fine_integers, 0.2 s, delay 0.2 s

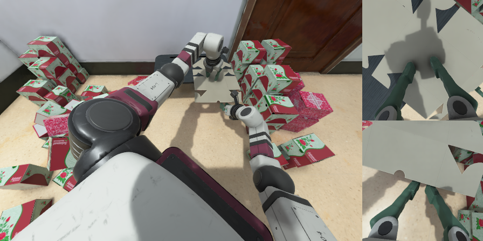R 587 166 137, 48 63 -61, 75 -65 -8, 14. L 658 317 218, 36 4 -93, 11 -99 0, 36. Camera 102 48 654, 40 37 -84, 68 -74 0
58734,16559,13674,-22813,-9883,-10612,1387,65828,31664,21823,-30655,-1762,-5718,3599

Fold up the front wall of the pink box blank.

58721,16426,17326,-22757,-9953,-10676,1386,65771,31651,21521,-30682,-1796,-5654,3600
